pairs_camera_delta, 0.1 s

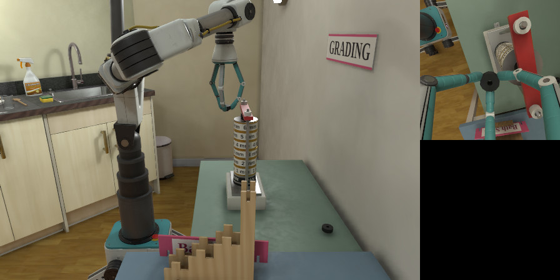R 54 -112 1039, 4 94 33, 68 22 -70, 25, tips 0 -19 199, 17 9 199, -15 9 199. Base. Camera 569, -2 -95 -33

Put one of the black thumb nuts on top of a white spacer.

position x=+28 y=-30 z=+13 rotation rx=-0.7 ry=-11.9 rz=-3.9 grip=-15 thumb thumb_x=+0 thumb_y=+16 thumb_z=-5 index index_x=-19 index_y=-13 index_z=-7 middle middle_x=+19 middle_y=-13 middle_z=-8 | base forward=+0 left=+0 turn_left=+0.0
